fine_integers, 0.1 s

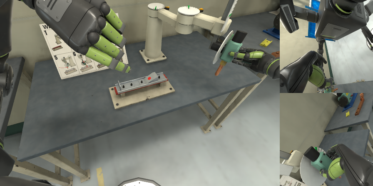R 653 -283 255, 47 86 -20, 82 -51 -26, 42, tips 15 18 124, 21 74 126, 4 75 125, -13 75 122, -28 69 109. L 310 96 421, 39 -48 -79, 71 70 -7, 35, tips 15 -12 124, 15 -81 125, 6 -43 74, -10 -40 66, -22 -39 60. Base. Head 10 50. Camera 100 12 584, 63 11 -77, 17 -98 0
65297,-28305,25540,-18080,-7641,-12616,4191,1499,1782,12432,2063,7449,12558,411,7497,12543,-1291,7537,12160,-2752,6912,10941,30983,9579,42105,9532,23455,-4203,3483,1503,-1215,12404,1468,-8072,12518,602,-4324,7393,-984,-3999,6602,-2160,-3939,5960,0,0,0,1745,8717

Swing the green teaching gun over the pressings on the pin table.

62952,-25795,25561,-18265,-7279,-12856,2679,1703,4426,11782,2068,5894,12258,407,6542,12340,-1260,7048,12066,-2740,6976,10938,30874,9611,42131,9525,23436,-4208,3519,1485,-1167,12423,1433,-8141,12591,604,-4352,7327,-987,-4016,6536,-2116,-3906,5922,-2,5,2,1724,8708
